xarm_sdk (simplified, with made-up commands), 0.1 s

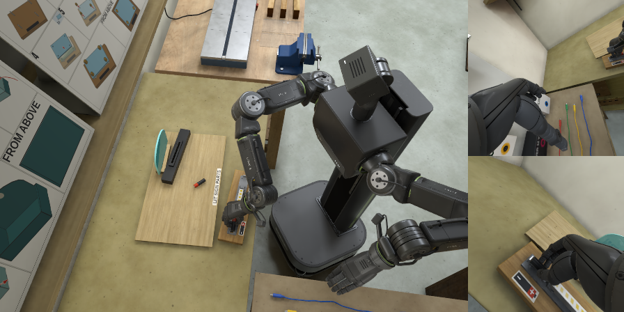R 536 77 51, 3 7 -100, 91 -41 0, 8, tips 12 29 104, 20 50 105, 6 49 105, -9 36 47, -18 35 42. L 362 410 315, 0 0 -100, -100 0 0, 81, tips 13 10 103, 18 -89 104, 3 -90 105, -11 -90 102, -24 -88 86. Camera 714 518 1267, -20 -49 -85, -92 39 -1
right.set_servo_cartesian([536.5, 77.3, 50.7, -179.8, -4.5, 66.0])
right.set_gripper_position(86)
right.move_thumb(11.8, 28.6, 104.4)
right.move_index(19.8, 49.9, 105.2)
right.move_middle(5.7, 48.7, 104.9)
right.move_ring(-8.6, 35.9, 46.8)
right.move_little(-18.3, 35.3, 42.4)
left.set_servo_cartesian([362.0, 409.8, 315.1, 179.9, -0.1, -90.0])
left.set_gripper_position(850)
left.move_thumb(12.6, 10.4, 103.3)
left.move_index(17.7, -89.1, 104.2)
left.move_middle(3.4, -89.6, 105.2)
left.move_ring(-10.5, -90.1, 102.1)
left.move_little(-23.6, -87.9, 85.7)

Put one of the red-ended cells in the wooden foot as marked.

right.set_servo_cartesian([536.2, 78.5, 42.0, -179.9, -3.1, 66.4])
right.set_gripper_position(0)
right.move_thumb(15.2, 47.8, 97.2)
right.move_index(18.1, 39.9, 101.6)
right.move_middle(5.1, 39.3, 100.5)
right.move_ring(-8.7, 36.1, 46.5)
right.move_little(-17.9, 34.9, 42.8)
left.set_servo_cartesian([362.3, 411.8, 314.3, 179.9, -0.1, -89.9])
